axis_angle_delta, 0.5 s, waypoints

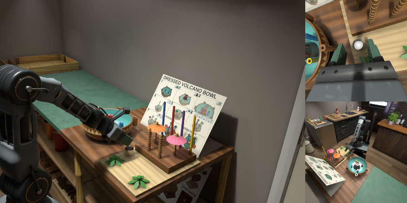R 473 -80 101, 66 -34 -67, -46 -89 -1, 58. Base. Camera -345 -635 668, 82 43 -37, 49 -87 6

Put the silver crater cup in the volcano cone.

position: 0.9 -0.7 -2.2; rotation: -0.66 0.75 0.00 0.5
base: 0.0 0.0 0.0
